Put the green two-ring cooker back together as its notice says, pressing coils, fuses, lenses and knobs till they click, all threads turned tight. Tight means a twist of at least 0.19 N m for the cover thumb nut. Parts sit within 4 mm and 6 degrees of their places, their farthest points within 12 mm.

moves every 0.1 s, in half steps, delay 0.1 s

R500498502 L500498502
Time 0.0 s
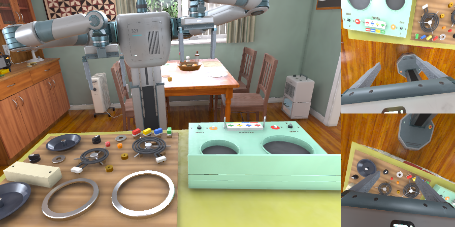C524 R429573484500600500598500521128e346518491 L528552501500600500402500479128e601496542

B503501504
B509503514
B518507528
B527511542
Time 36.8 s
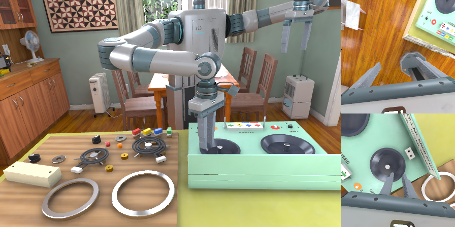C524 R520607412500600500429500430031e445533452 L644552522500600500411500454128e697500587

R369498460500526500500
R369498460500526502500e435490535
R369498460500528502500e441488534
R369498460500528502500
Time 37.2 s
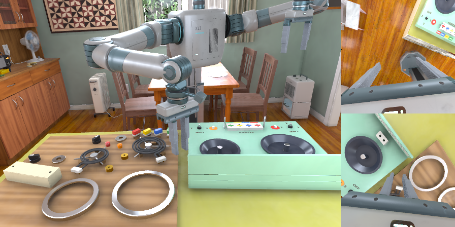C524 R497607404500600500418500442031e432531459 L643552522500600500411500454128e697500587

R367498459500530500500
R367498459500530500500
R367498459498528500500
R369500460498528502500
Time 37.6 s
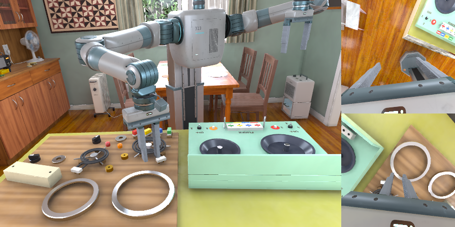C524 R474607396501600500409501458031e424530465 L643552522500600500411500454128e697500587

R371504460500526502500
R373510460500524502500
R375516461500522502500
R386528465498518502500
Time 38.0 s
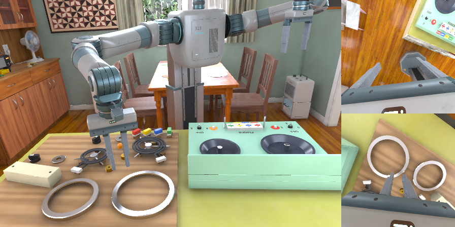C524 R451609388500600501404501472031e420531467 L643552522500600500411500454128e697500587

R403540472498514502500
R432544481498510502500
R461542489
R483530495
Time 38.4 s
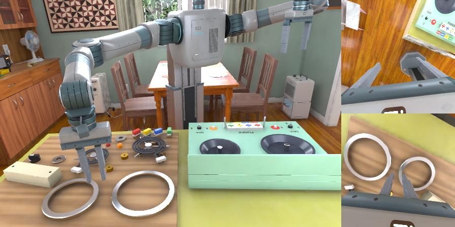C524 R437617384500600500402500479031e422534466 L643551522500600500411500454128e697500587

R494516501
hold
hold
hold
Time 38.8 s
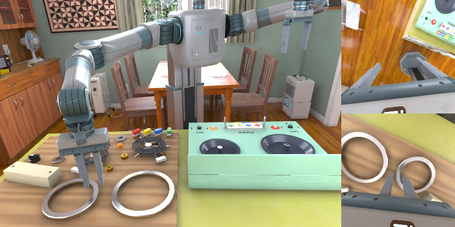C524 R436619384500600500402500479031e422535466 L643552522500600500411500454128e697500587

hold
hold
hold
R504496503
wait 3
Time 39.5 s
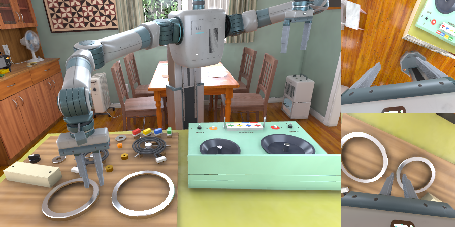C524 R437619383500600500402500479031e422535466 L643552522500600500411500454128e697500587

R502514502e509502494
R502532502e514508490
R500540500
R500534502
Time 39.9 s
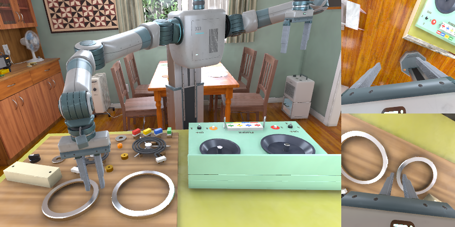C524 R437624383500600500402500479031e423536466 L643552522500600500411500454128e697500587

R502520502
hold
hold
hold
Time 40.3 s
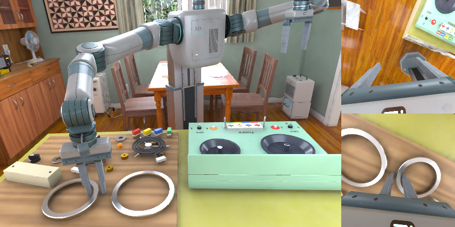C524 R437627383500600500402500479031e424537465 L643552522500600500411500454128e697500587

hold
R500498502500500500469
hold
hold
hold
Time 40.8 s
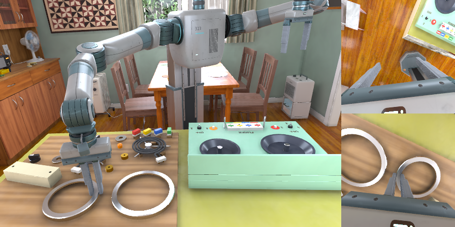C524 R437627383500600500402500479015e424537465 L643552522500600500411500454128e697500587

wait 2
R502484502
R502466502
R506434503500502500500
R513408506
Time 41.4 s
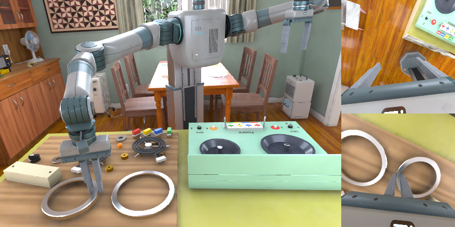C524 R437622383500600500402500480015e423535466 L643552522500600500411500454128e697500587

R529392509500504500500
R543390512500508500500
R563396514500512500500
R582404517500516500500
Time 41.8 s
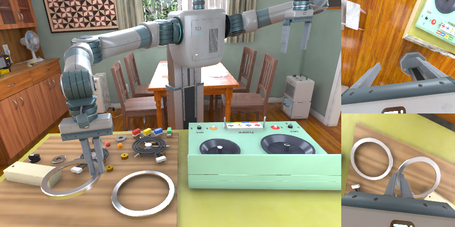C524 R443604385500600500401500484015e420529467 L643551522500600500411500454128e697500587

R602420521500522500500
R616436523500526500500
R627454525500530500500
R633468527500534500500e545490466
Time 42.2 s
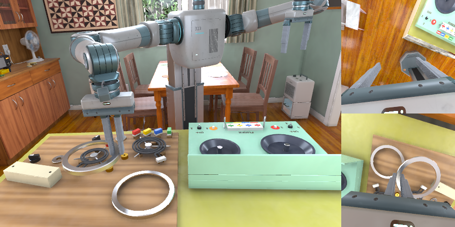C524 R463592388500600499400500499015e423526465 L643552522500600500411500454128e697500587

R637482527500538500500e552490463
R637490527500540500500
R637494527500540498500
R637496527500542498500
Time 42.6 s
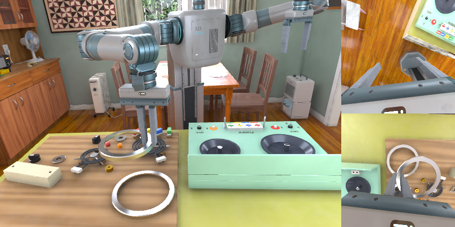C524 R487590392500600499403500523015e432525459 L643552522500600500411500454128e697500587

R637498527500542500500
R637498527500542500500
R637498527500540500500
R637500527500540500500
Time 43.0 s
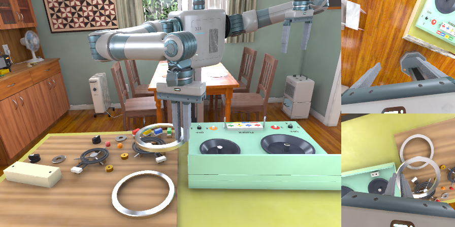C524 R511590397500600500411500546015e445525452 L644552522500600500411500454128e697500587

R637504527500538500500
R635512527500534500500e606504467
R629524526500530500500
R620538524498526500500
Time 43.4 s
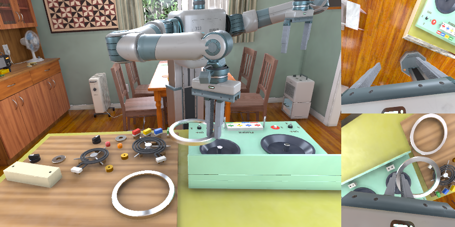C524 R535593401499600500424499564015e462526446 L644551522500600500411500454128e697499587

R598554520498520500500
R574564516498514498500
R545560510500508498500
R519548506
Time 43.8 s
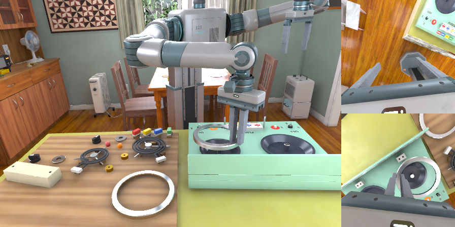C524 R550603404499600500431500572015e474532444 L644552522500600500411500454128e697499587

R506526503
hold
hold
R500498502
